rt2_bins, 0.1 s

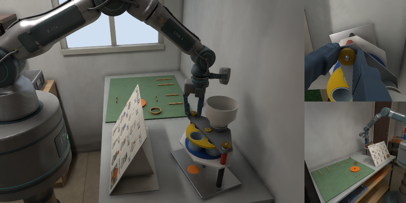R 710 39 219, 0 0 -100, 95 -31 0, 28. Base. Camera 416 -740 733, 12 87 -49, 99 -14 -1

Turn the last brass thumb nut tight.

0 128 127 128 128 128 114 255 128 128 128
